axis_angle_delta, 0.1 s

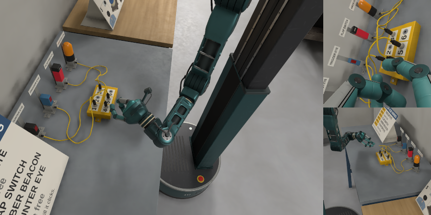R 446 107 126, 65 -67 -36, -28 22 -93, 27, tips 0 29 107, 16 9 152, -15 9 152. Base. Camera 409 663 856, -16 -58 -80, -99 10 12

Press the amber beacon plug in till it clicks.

position: -2.1 2.2 3.5; rotation: -0.56 -0.43 -0.71 0.2; gripper: 2.7; index: 0.0 0.0 0.0; middle: 0.0 0.0 0.1
base: 0.0 0.0 0.0
